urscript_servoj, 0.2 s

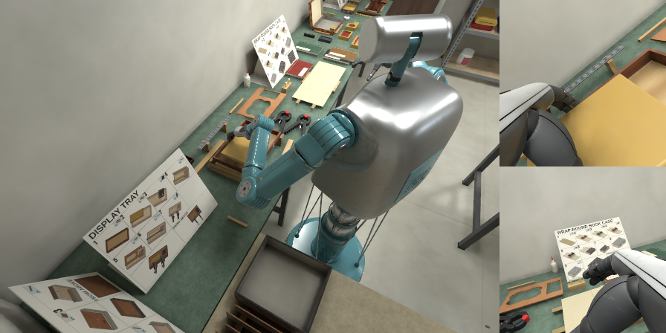R joints -13 48 39 99 105 -66 4, 408 -440 254, 21 78 -58, 98 -18 12, 96, tips 15 -12 123, 21 106 124, 4 106 125. L joints 21 41 -33 123 12 -88 69, 448 249 113, 5 -10 -99, -91 -41 0, 96, tips 16 24 117, 22 -115 119, 4 -115 122. Torso joints 364. Base. Camera -280 758 1011, 52 -38 -76, -59 -81 1
servoj([-0.2292, 0.8354, 0.6800, 1.7267, 1.8258, -1.1456, 0.0747]) # right
rq_move(0) # right
set_thumb([0.015, -0.012, 0.123]) # right
set_index([0.021, 0.106, 0.124]) # right
set_middle([0.004, 0.106, 0.125]) # right
servoj([0.3620, 0.7181, -0.5801, 2.1495, 0.2139, -1.5411, 1.2093]) # left
rq_move(0) # left
set_thumb([0.016, 0.024, 0.117]) # left
set_index([0.022, -0.115, 0.119]) # left
set_middle([0.004, -0.115, 0.122]) # left
set_torso([0.364])
set_base([0.000, 0.000, 0.0000])

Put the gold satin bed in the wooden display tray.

servoj([-0.2285, 0.8355, 0.6793, 1.7255, 1.8262, -1.1458, 0.0741]) # right
servoj([0.3459, 0.7114, -0.5853, 2.1354, 0.1816, -1.5196, 1.2265]) # left
set_thumb([0.014, 0.021, 0.118]) # left
set_index([0.021, -0.102, 0.123]) # left
set_middle([0.004, -0.102, 0.124]) # left
set_base([0.000, 0.000, 0.0004])
